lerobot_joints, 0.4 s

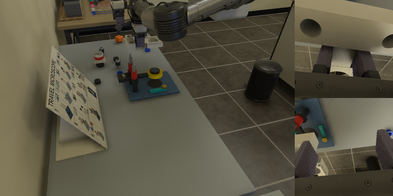R joints 80 29 -80 106 83 -97 76, 489 -84 296, 0 0 -100, 0 -100 0, 94. L joints 83 26 -97 115 80 -84 89, 414 45 225, 0 0 -100, -3 -100 0, 32. Torso joints 389. Base. Camera 645 1016 694, -21 -74 -64, -96 27 -1
{"right_j1.pos": 79.9, "right_j2.pos": 29.0, "right_j3.pos": -80.1, "right_j4.pos": 105.8, "right_j5.pos": 82.8, "right_j6.pos": -97.2, "right_j7.pos": 75.6, "right_grip.pos": 100, "left_j1.pos": 82.6, "left_j2.pos": 25.7, "left_j3.pos": -96.8, "left_j4.pos": 115.4, "left_j5.pos": 79.6, "left_j6.pos": -83.7, "left_j7.pos": 89.1, "left_grip.pos": 34, "t1.pos": 389.2, "forward.pos": 0.0, "left.pos": 0.0, "turn_left.pos": 0.0}

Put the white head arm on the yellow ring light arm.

{"right_j1.pos": 79.9, "right_j2.pos": 29.0, "right_j3.pos": -80.1, "right_j4.pos": 105.8, "right_j5.pos": 82.8, "right_j6.pos": -97.2, "right_j7.pos": 75.6, "right_grip.pos": 100, "left_j1.pos": 82.4, "left_j2.pos": 27.5, "left_j3.pos": -96.7, "left_j4.pos": 114.6, "left_j5.pos": 79.6, "left_j6.pos": -83.4, "left_j7.pos": 87.6, "left_grip.pos": 0, "t1.pos": 389.3, "forward.pos": 0.0, "left.pos": 0.0, "turn_left.pos": 0.0}
